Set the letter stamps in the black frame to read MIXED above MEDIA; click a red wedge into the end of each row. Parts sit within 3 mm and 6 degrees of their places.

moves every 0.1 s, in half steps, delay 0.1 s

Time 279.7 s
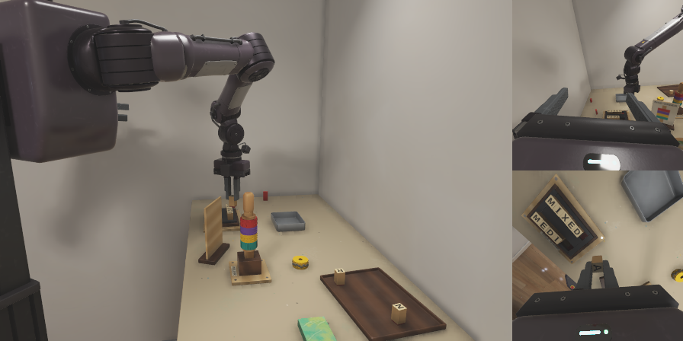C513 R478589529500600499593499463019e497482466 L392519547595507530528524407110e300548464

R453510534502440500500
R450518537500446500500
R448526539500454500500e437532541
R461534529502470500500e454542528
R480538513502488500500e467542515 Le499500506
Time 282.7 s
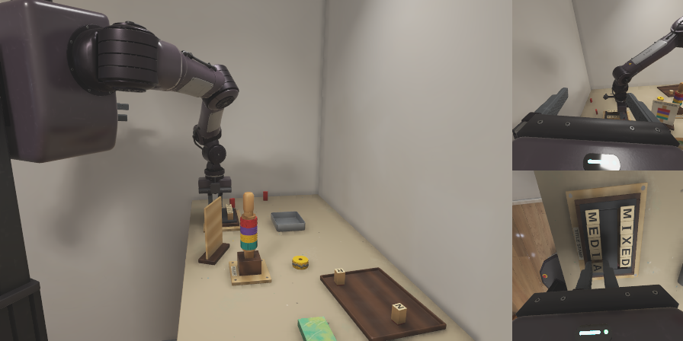C513 R463608543500600500599500515019e475499479 L392519547595507530528524407110e300548464

R501506496
R500506498
hold
R501500496
hold
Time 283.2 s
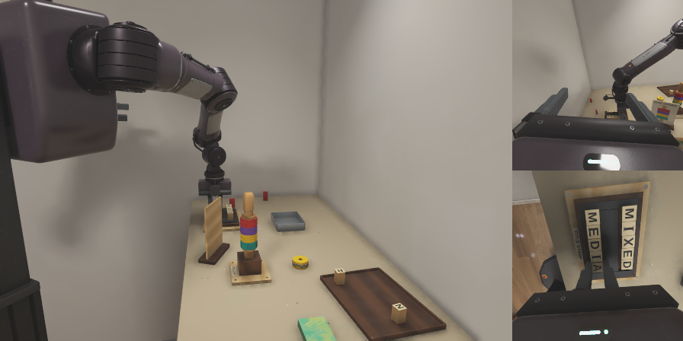C513 R463610543500600500599500516019e474501479 L392519547595507530528524407110e300548464

hold
R501500496500500500510
R501500496500500500508
hold
hold
hold
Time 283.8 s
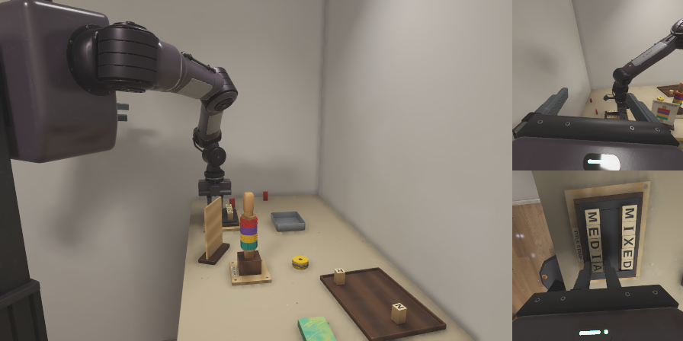C513 R463610543499600500599501515029e474501479 L392519547595507530528524407110e300548464

hold
R501492496
R501480496
R503462494502500500500
R504440488508500501500
